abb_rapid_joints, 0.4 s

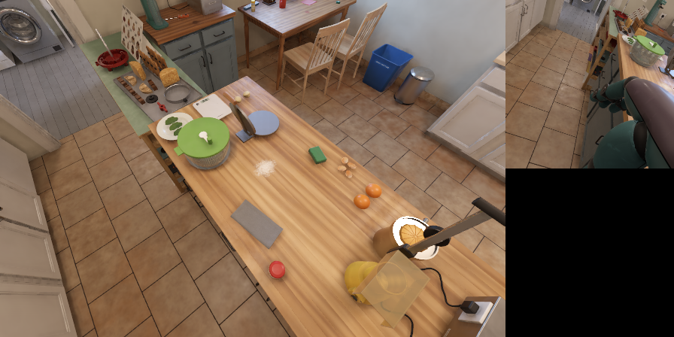R joints 81 -10 31 128 65 60 -86, 378 -101 1252, 18 28 -94, 97 9 21, 96, tips 15 -12 123, 21 106 124, 4 106 125, -13 107 122, -28 104 102. Torso joints 831. Base. Camera 841 -267 1852, 48 -22 -85, -44 -90 -2
MoveAbsJ [80.8,-10.4,30.9,128.2,65.4,60.4,-86.0], vmax, fine, tool0;
g_MoveTo 96.0;
Set_thumb [15.0,-12.0,123.1];
Set_index [21.1,105.7,124.2];
Set_middle [4.0,106.3,125.3];
Set_ring [-12.5,106.7,121.6];
Set_little [-28.1,104.4,102.2];
Set_torso [830.7];
Set_base [0.0,0.0,0.0];

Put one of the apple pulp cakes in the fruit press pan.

Set_thumb [14.9,-12.0,123.1];
Set_base [102.4,25.3,-0.9];
